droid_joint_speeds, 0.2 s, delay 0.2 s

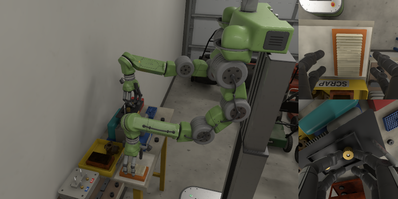R joints -19 14 71 19 131 142 -97, 536 -13 1075, -14 7 -99, -47 -88 0, 17, tips 18 -16 147, 18 17 147, -18 13 146, -18 -13 146. L joints 14 -19 49 73 133 129 29, 439 288 924, 0 0 -100, 1 100 0, 95, tips 19 56 147, 18 -55 147, -18 -55 147, -18 55 147. Torso joints 843. Base. Camera 156 1040 1771, 23 -83 -51, -96 -27 0

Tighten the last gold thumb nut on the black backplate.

[0.01, -0.18, -0.39, 0.90, 0.05, -0.01, 2.27, 1.00, 0.000, 0.025, -0.017, 0.000, -0.040, -0.028, 0.000, -0.037, -0.023, 0.000, 0.035, -0.019, 0.00, 0.00, 0.00, 0.00, 0.00, 0.00, 0.00, 0.25, 0.000, 0.000, 0.000, 0.000, 0.000, 0.000, 0.000, 0.000, 0.000, 0.000, 0.000, 0.000, 0.001, 0.000, 0.000, 0.00]
